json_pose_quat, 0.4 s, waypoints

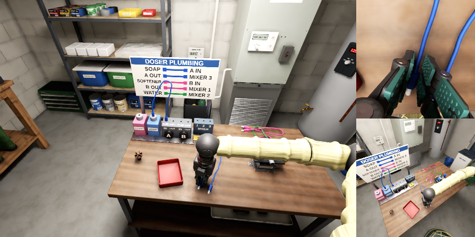R 542 -197 21, 0 0 -100, -58 -81 0, 15. Camera 135 -16 730, 76 -13 -63, -17 -98 0
{"arm": {"position": [0.542, -0.197, 0.021], "rotation": [0.001, -0.952, 0.307, 0.001], "gripper": 0.015}}

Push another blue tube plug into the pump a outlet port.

{"arm": {"position": [0.543, -0.197, 0.045], "rotation": [0.000, -0.952, 0.307, 0.000], "gripper": 0.000}}
